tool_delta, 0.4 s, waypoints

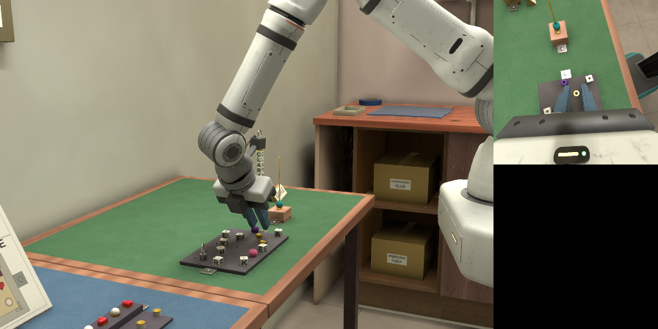R 18 386 1187, 30 82 48, 86 0 -52, 20. Base. Camera 430, 0 22 98, 100 2 0

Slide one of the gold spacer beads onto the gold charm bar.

R490500515500500500500 B500500500
